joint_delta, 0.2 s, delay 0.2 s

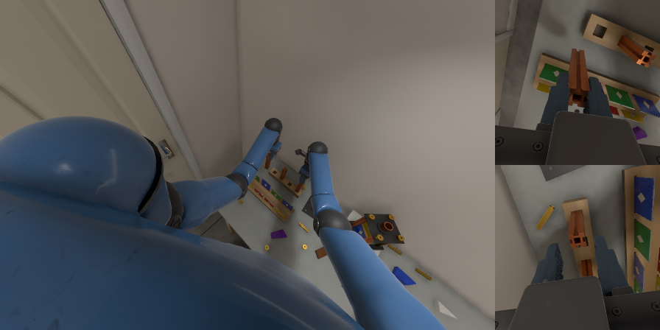R joints -23 40 50 -3 -92 129, 613 -5 183, -2 -5 -100, -96 28 0, 39. L joints 0 31 72 0 -100 -5, 628 214 216, 5 -1 -100, -8 -100 0, 21. Torso joints 831. Base. Camera 93 36 945, 48 28 -83, 51 -86 0

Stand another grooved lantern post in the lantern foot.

R501502496500502499500 L500501499500501500479 B500500500
